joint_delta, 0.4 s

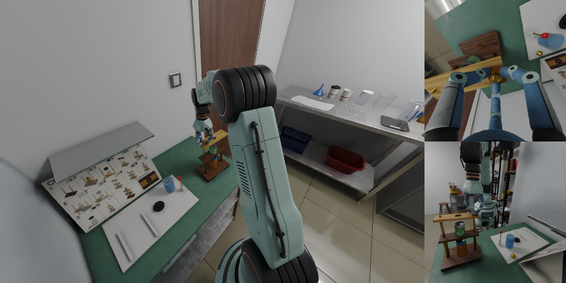R joints 22 27 87 2 61 -66, 506 -197 289, 1 0 -100, 72 69 1, 20, tips 0 -18 146, 16 8 146, -16 11 146. Torso joints 319. Base. Camera 33 154 781, 58 -51 -64, -66 -75 0

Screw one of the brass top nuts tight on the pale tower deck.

R501500498503503944485t500520489i476488485m524484484 B500500500
